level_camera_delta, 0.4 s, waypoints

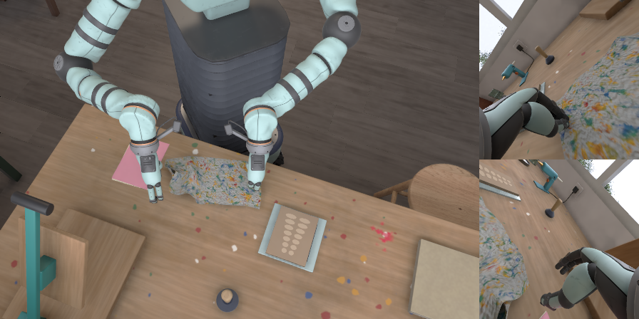R -193 906 393, 0 100 0, 9 0 -100, 48, tips 12 9 105, 18 70 105, 3 70 105. L 46 954 420, 1 100 -1, -2 1 100, 0, tips 13 -35 103, 18 -41 105, 5 -36 104. Camera 968, 1 89 46, 100 -1 0

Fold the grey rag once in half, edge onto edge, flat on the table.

R500500500500500500499t500500500i500500500m500500500 L500467522t501487495i499509496m499502498
